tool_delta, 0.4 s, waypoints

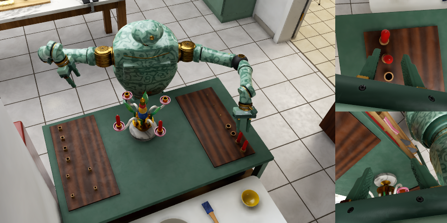R -432 1268 1218, 34 94 -3, 11 0 99, 70. L 452 1375 996, 3 87 -49, -100 -1 -7, 40. Base. Camera 1509, 3 78 63, 100 -4 0

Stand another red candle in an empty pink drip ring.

R500500500 L468499555501501500500
